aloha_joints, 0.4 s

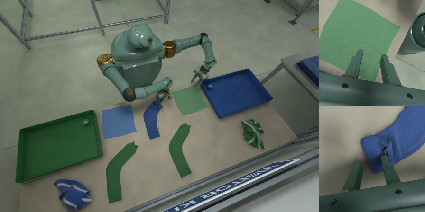R joints 102 -13 -101 93 126 -120 120, 377 76 43, 13 -28 -95, 42 -85 31, 37. L joints 109 101 -88 125 143 -97 -22, 363 375 155, 11 -42 -90, -97 -25 0, 36. Torso joints 230. Base. Camera 910 -160 1094, -42 19 -89, 34 94 4
[1.901, 1.769, -1.537, 2.189, 2.496, -1.690, -0.384, 0.32, 1.777, -0.222, -1.768, 1.616, 2.204, -2.088, 2.100, 0.34, 0.230, 0.000, 0.000, 0.000]

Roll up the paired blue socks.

[1.901, 1.769, -1.537, 2.189, 2.496, -1.690, -0.385, 0.32, 1.745, -0.235, -1.810, 1.596, 2.161, -2.077, 2.097, 0.34, 0.230, 0.000, 0.000, 0.000]
